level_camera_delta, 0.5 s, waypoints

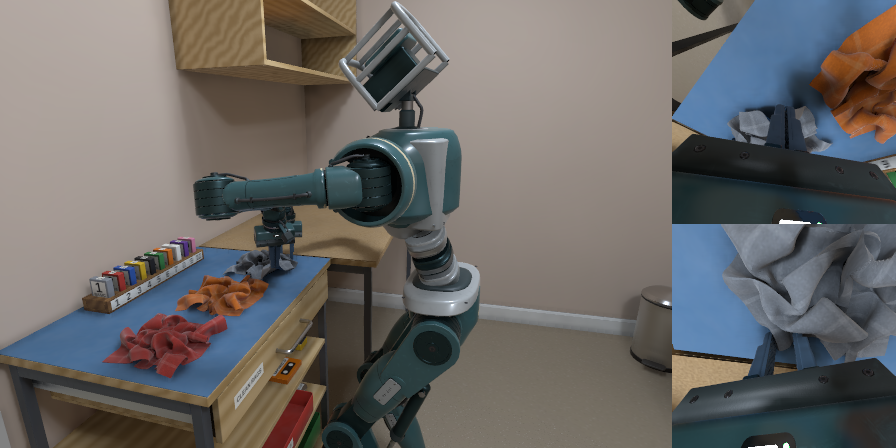R -182 490 1344, -3 100 0, -99 -3 -12, 24. L -193 442 1155, -9 97 21, -94 -2 -34, 2. Base. Camera 1303, -1 27 96, 100 2 0

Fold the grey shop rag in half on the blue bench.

R496504499500500500491 L500500500500500500498 B500500500
